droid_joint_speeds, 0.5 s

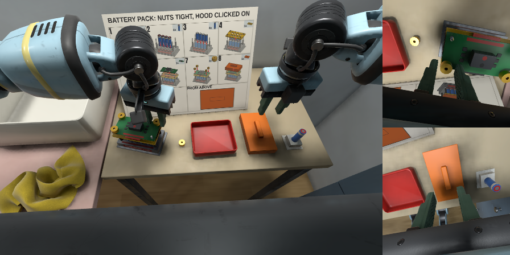R joints 122 50 -97 115 -89 86 64, 462 -227 931, 1 0 -100, 1 -100 0, 36. L joints 113 27 -93 105 -94 87 -119, 467 79 894, 1 0 -100, 30 95 0, 29. Torso joints 409. Base. Head -3 58. Camera 182 -4 1300, 53 -3 -84, -5 -100 0

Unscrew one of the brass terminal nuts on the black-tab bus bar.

[0.00, 0.00, 0.00, 0.00, 0.00, 0.00, 0.00, 0.67, 0.01, -0.01, -0.01, 0.00, 0.00, 0.00, -1.19, 0.88, 0.000, 0.000, 0.000, 0.000, 0.00, 0.00]
